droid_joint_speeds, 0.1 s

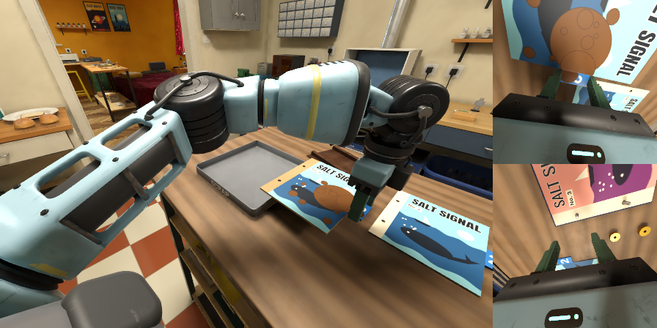R joints 148 36 -105 77 -73 92 -41, 612 -249 84, 1 0 -100, -99 16 -1, 60. L joints 142 15 -98 73 -74 92 138, 596 68 68, 1 0 -100, 99 -16 1, 49. Torso joints 272. Base. Head 40 32. Camera 223 58 354, 65 54 -53, 64 -77 0

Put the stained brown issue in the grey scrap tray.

[-0.23, -0.67, 0.05, -0.86, -0.02, -0.02, -0.18, 0.45, -0.01, 0.51, -0.02, 0.21, -0.08, 0.03, -0.29, 0.64, 0.000, 0.000, 0.000, 0.00, 0.00, 0.00]
